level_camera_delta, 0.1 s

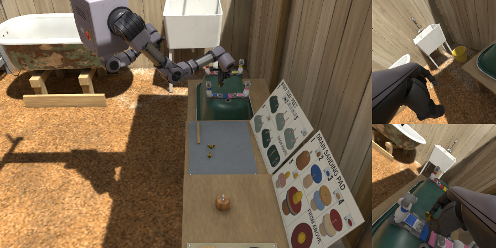R 181 1001 1710, 0 100 0, 1 0 100, 2, tips 15 34 124, 21 58 125, 5 45 63, -12 43 56, -28 40 51. L -214 943 2020, 0 100 1, -8 1 -100, 30, tips 15 -15 125, 23 -77 126, 5 -43 74, -11 -40 66, -27 -38 59. Base. Camera 1111, -2 60 80, 100 3 0

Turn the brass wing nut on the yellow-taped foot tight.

R500531500500500499498t503512496i499487495m500500500r500500500l500500500 L500500500500500500499t500500500i500501500m500500500r500499500l500500499 B500500500
